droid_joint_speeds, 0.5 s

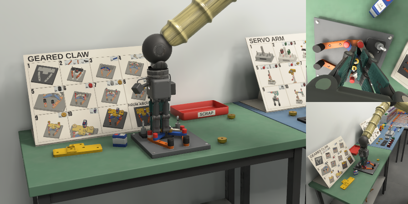R joints 117 17 39 89 -56 -53 -6, 819 -72 815, 0 0 -100, 81 -58 0, 13. Torso joints 569. Base. Camera 55 869 1188, 62 -74 -24, -77 -63 -4

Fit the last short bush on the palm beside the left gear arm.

[-0.01, -0.01, -0.01, 0.00, 0.00, 0.02, 0.00, 1.00, 0.000, 0.000, 0.000, 0.000]
